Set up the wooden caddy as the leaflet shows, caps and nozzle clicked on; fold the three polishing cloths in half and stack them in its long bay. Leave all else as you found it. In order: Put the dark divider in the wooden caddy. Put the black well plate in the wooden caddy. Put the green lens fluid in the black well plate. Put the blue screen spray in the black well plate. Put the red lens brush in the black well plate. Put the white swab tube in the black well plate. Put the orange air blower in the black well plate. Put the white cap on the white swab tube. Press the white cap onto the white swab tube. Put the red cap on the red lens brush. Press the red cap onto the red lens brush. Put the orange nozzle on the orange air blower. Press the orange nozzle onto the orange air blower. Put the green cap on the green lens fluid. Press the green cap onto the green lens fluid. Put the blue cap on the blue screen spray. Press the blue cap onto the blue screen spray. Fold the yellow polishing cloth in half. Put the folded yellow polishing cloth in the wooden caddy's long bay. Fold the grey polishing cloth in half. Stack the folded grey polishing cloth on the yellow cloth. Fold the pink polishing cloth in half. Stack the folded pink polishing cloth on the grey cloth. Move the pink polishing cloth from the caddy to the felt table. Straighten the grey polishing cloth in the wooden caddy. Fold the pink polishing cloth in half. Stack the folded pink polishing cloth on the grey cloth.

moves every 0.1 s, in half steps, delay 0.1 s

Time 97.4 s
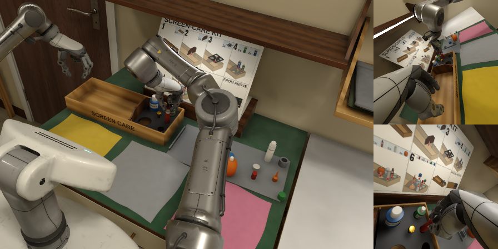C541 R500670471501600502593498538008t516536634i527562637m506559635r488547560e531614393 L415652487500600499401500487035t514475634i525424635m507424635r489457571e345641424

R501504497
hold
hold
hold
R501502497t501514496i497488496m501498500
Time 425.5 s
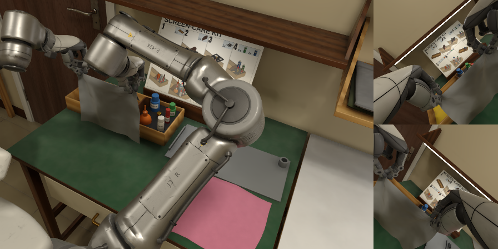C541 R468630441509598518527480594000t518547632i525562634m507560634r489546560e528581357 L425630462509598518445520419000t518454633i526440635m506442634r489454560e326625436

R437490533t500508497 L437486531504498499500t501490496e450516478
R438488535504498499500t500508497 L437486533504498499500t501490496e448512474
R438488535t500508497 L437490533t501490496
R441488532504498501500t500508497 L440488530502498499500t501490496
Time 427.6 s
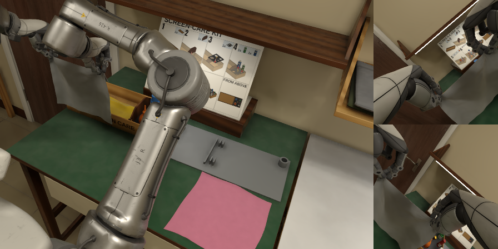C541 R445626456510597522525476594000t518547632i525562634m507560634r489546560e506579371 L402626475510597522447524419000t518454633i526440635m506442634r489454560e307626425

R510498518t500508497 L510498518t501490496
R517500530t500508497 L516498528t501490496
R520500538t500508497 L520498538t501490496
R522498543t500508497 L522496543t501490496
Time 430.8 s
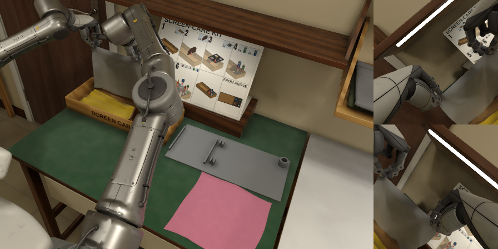C541 R467640505510597522525476594000t518547632i525562634m507560634r489546560e495605391 L424640524510597522447524419000t518454633i526440635m506442634r489454560e342636443

Rt500508497 Lt501490496
Rt500508497 Lt501490496
Rt500508497 Lt501490496
Rt500508497 Lt501490496
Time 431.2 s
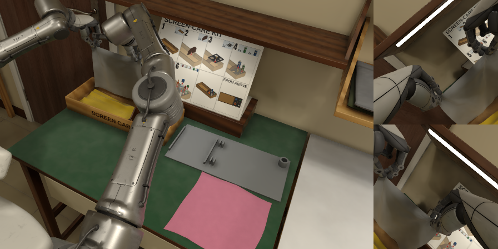C541 R467641505510597522525476594000t518547632i525562634m507560634r489546560e495605391 L424640524510597522447524419000t518454633i526440635m506442634r489454560e342636443

Rt500508497 Lt501490496
Rt500508497 Lt501490496
R501502496t500508497 L499500496t501490496
R501504496t500508497 L499504496t501490496
R501508496t500508497 L501508496t501490496
R501512496t500508497 L501510496t501490496
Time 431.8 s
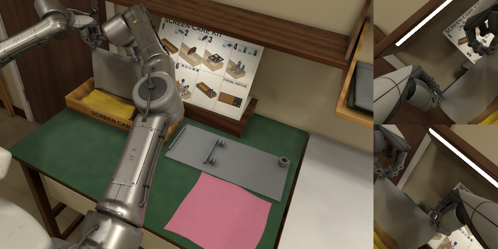C541 R467642505510597522525476594000t518547632i525562634m507560634r489546560e495605392 L424641524510597522447524419000t518454633i526440635m506442634r489454560e342637443

R500514494t500508497 L500512494t501490496
R499514492t500508497 L499512492t501490496
R497514486t500508497 L498510488t501490496
R497512484t500508497 L497510484t501490496
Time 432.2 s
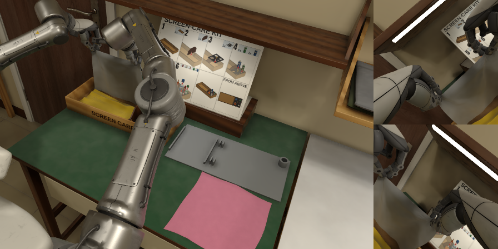C541 R466645504510597522525476594000t518547632i525562634m507560634r489546560e497606391 L423644523510597522447524419000t518454633i526440635m506442634r489454560e340638443

R495510480t500508497 L494510483t501490496
R495508479t500508497 L493510481t501490496
R495510479t500508497 L493510479t501490496
R493514479t500508497 L495512479498502501500t501490496
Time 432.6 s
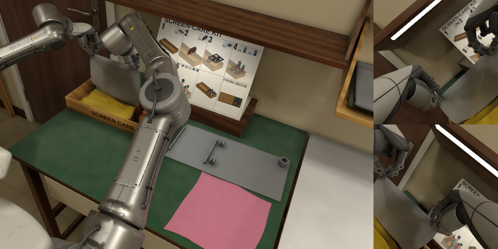C541 R465648500510597522525476594000t518547632i525562634m507560634r489546560e500604390 L422647519510597522447524419000t518454633i526440635m506442634r489454560e336640442

R492518477498498501500t500508497 L494518477t501490496
R491520475t500508497 L491520475498500501500t501490496
R491522474496500501500t500508497 L491524474t501490496
R491524474t500508497 L491524474497500503500t501490496
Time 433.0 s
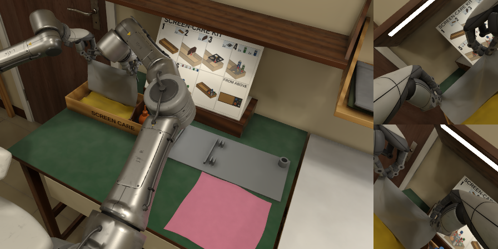C541 R463652496510597521524477594000t518547632i525562634m507560634r489546560e503604389 L420651515510597521447523419000t518454633i526440635m506442634r489454560e331643440

R491524474t500508497 L491524474t501490496
R493524473498500501500t500508497 L491522475t501490496
R491524474497500503500t500508497 L491524474498500501500t501490496
R491524474t500508497 L491524474t501490496
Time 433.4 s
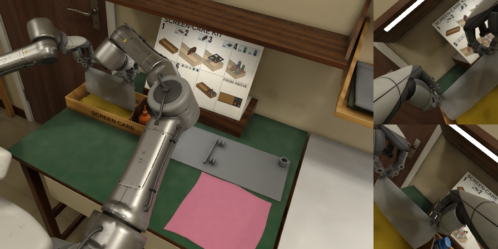C541 R461658491509598520525479595000t518547632i525562634m507560634r489546560e505604388 L418657510509598520447521418000t518454633i526440635m506442634r489454560e327646438

R491524474498500501500t500508497 L491524475496500501500t501490496
R491524474498500501500t500508497 L489524476t501490496
R491524474496500501500t500508497 L491522474t501490496
R491524474t500508497 L491524474498500501500t501490496
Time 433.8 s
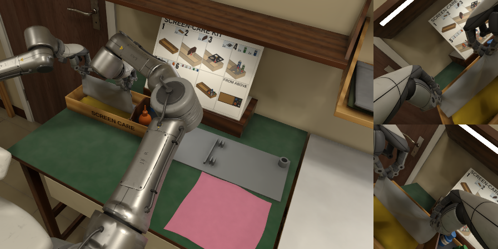C541 R458664486508598518525481595000t518547632i525562634m507560634r489546560e507605388 L415662505508598518446520418000t518454633i526440635m506442634r489454560e323648436

R491522474498500501500t500508497 L491524474496500501500t501490496
R491524474498500501500t500508497 L491524474t501490496
R491522475t500508497 L491520475t501490496e481504490
R493520479498500501500t500508497 L493520479498500501500t501490496
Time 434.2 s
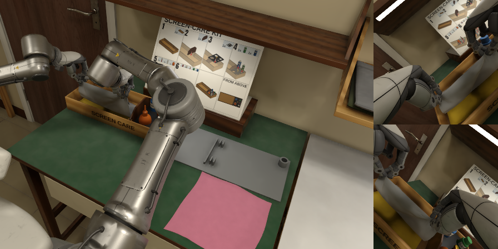C541 R456669481508598517525482595000t518547632i525562634m507560634r489546560e508605387 L413668500508598517446518418000t518454633i526440635m506442634r489454560e318650434

R494514483498500501500t500508497 L494514483t501490496
R497510486498500501500t500508497 L497510486498500501500t501490496
R499506490t500508497 L499504490t501490496
Rt500508497 Lt501490496
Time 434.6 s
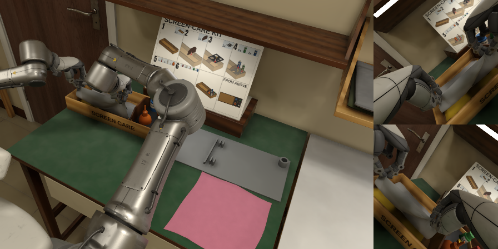C541 R455672478507598516525483595000t518547632i525562634m507560634r489546560e508606387 L412671497507598516446517417000t518454633i526440635m506442634r489454560e316650433

Rt500508497 Lt501490496
Rt500508497 Lt501490496
Rt500508497 Lt501490496
R503500501t500508497 L503500503t501490496
R505502507t500508497 L505504509t501490496
R507506514502500499500t500508497 L508506516502500499500t501490496
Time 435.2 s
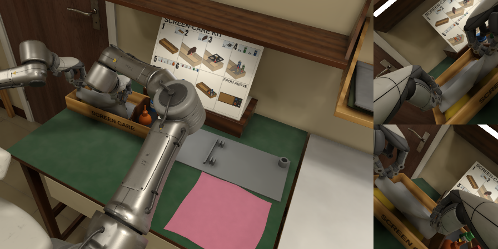C541 R455672479507598516525483595000t518547632i525562634m507560634r489546560e508606388 L412671498507599516446517417000t518454633i526440635m506442634r489454560e317651433

R509508518504500499500t500508497 L509508520504500499500t501490496
R512510521504500499500t500508497 L511512524t501490496
R512510523504500499500t500508497 L511514526504500499500t501490496
R511512526504500499500t500508497 L513512529t501490496
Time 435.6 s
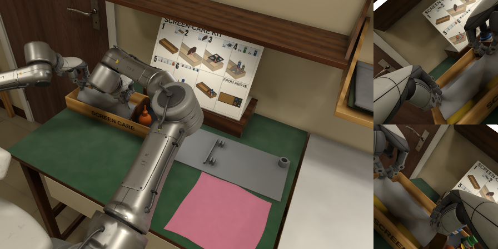C541 R458674484508598518525481595000t518547632i525562634m507560634r489546560e507609389 L415674504508598517446519418000t518454633i526440635m506442634r489454560e320653435

R511512526504500499500t500508497 L512514528504500499500t501490496
R511512524504500499500t500508497 L514514527504500499500t501490496
R512510523t500508497 L514514527504500499500t501490496
R512510523504500499500t500508497 L514514527504500499500t501490496
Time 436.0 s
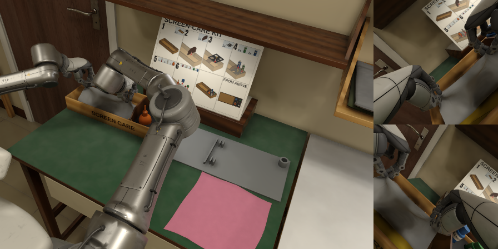C541 R460677489509598519525479595000t518547632i525562634m507560634r489546560e505612391 L417677510509598519447521418000t518454633i525440635m506442634r489454560e323655436

R512512523504500499500t500508497 L513516525504500499500t501490496
R512512521504500501500t500508497 L513516525504500499500t501490496
R514512521504500501500t500508497 L512514523504500499500t501490496
R511512519t500508497 L512514521t501490496
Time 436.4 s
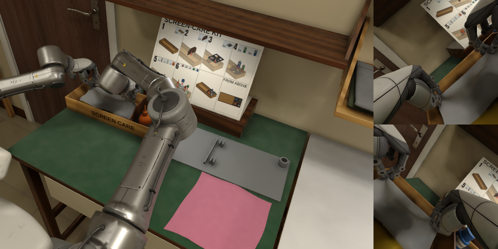C541 R462680496509597522525477594000t518547632i525562634m507560634r489546560e504616393 L420681517510597521447523419000t518454633i526440635m506442634r489454560e329659438

R509512518t500508497 L511512519t501490496
R510512516t500508497 L508512516t501490496
R509510514t500508497 L507512514t501490496
R505508509t500508497 L507512508t501490496
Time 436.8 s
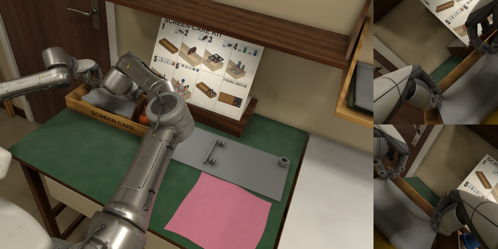C541 R464683500510597522525476594000t518547632i525562634m507560634r489546560e502620394 L422684521510597521447523419000t518454633i525440635m506442634r489454560e332661439

R503508503t500508497 L503510503t501490496
R501510497t500508497 L501512497t501489497i499507498
R500512494t500508497 L498516494t501489497
R497512491t500508497 L497518492t501489497
